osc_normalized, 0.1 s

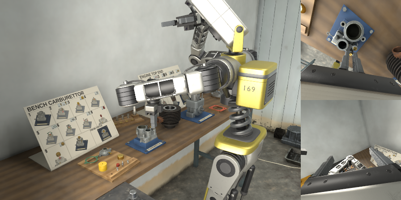R 294 82 1421, 27 96 -7, 95 -27 -15, 110. L 370 129 926, 0 0 -100, 29 -96 0, 12. Base. Camera -371 1106 1482, 58 -75 -33, -79 -61 -2

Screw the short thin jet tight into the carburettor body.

[0.000, 0.000, 0.000, 0.000, 0.000, 0.000, -1.00, 0.001, 0.002, 0.000, 0.002, 0.004, 0.042, 0.78, 0.000, 0.000, 0.000]
